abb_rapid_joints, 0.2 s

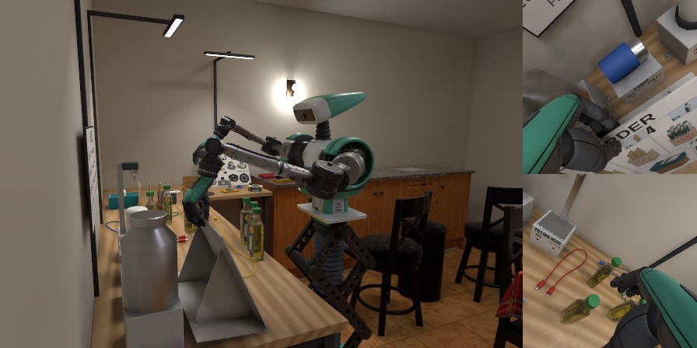R joints 110 89 -82 115 -97 80 -150, 440 -381 357, 0 0 -100, 100 -5 0, 96, tips 15 -12 123, 21 106 124, 4 106 125, -13 107 122, -28 104 102. L joints 84 47 -63 73 70 -92 27, 578 306 261, -34 -4 -94, -94 -9 34, 0, tips 17 -42 124, 27 -53 125, 6 -54 124, -10 -41 57, -22 -42 52. Torso joints 333. Base. Camera 741 1288 547, -32 -93 -15, -94 33 1
T_ROB_R: MoveAbsJ [109.7,88.6,-81.7,115.4,-97.1,80.2,-150.4], vmax, fine, tool0;
T_ROB_R: g_MoveTo 96.0;
T_ROB_R: Set_thumb [15.0,-12.0,123.1];
T_ROB_R: Set_index [21.1,105.6,124.2];
T_ROB_R: Set_middle [3.9,106.3,125.3];
T_ROB_R: Set_ring [-12.5,106.7,121.6];
T_ROB_R: Set_little [-28.1,104.4,102.2];
T_ROB_L: MoveAbsJ [84.2,46.6,-63.3,72.8,70.1,-92.4,27.0], vmax, fine, tool0;
T_ROB_L: g_MoveTo 0.0;
T_ROB_L: Set_thumb [16.8,-41.8,123.6];
T_ROB_L: Set_index [27.4,-53.2,125.0];
T_ROB_L: Set_middle [6.1,-53.9,124.3];
T_ROB_L: Set_ring [-10.3,-41.4,57.0];
T_ROB_L: Set_little [-21.8,-41.6,51.6];
Set_torso [333.0];
Set_base [0.0,0.0,0.0];

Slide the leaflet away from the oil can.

T_ROB_R: MoveAbsJ [109.7,88.7,-81.7,115.4,-97.1,80.2,-150.5], vmax, fine, tool0;
T_ROB_L: MoveAbsJ [82.6,53.8,-61.1,86.4,69.9,-91.7,32.7], vmax, fine, tool0;
T_ROB_L: g_MoveTo 0.1;
T_ROB_L: Set_thumb [18.0,-72.3,107.1];
T_ROB_L: Set_index [20.0,-37.0,117.2];
T_ROB_L: Set_middle [5.4,-39.9,117.4];
T_ROB_L: Set_ring [-10.6,-41.6,56.9];
T_ROB_L: Set_little [-21.6,-41.6,51.0];
Set_base [-0.1,0.0,0.0];
